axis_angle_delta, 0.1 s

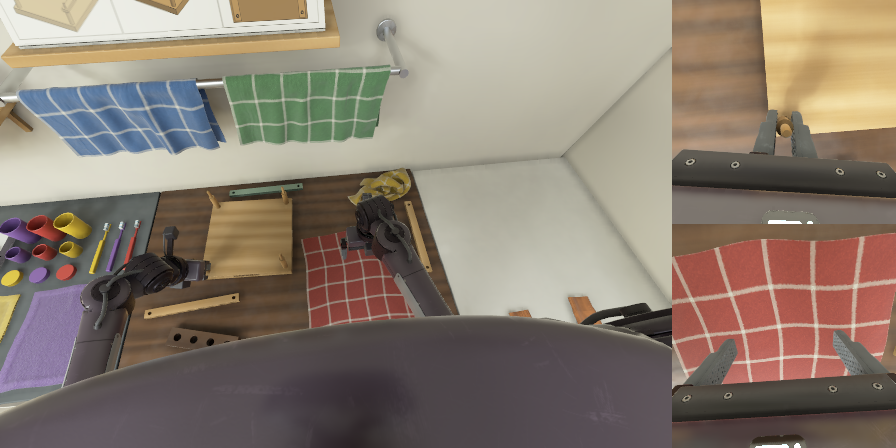R 422 -135 843, 0 0 -100, 0 -100 0, 110. L 444 322 837, 41 -9 -91, -22 -98 0, 15. Base. Head -8 60. Camera 120 -8 1557, 49 -7 -87, -14 -99 0

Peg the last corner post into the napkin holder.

right position: 0.0 0.0 0.0
left position: 0.0 0.0 -0.4; rotation: 0.78 -0.51 -0.37 0.1; gripper: 0.0
base: 0.0 0.0 0.0
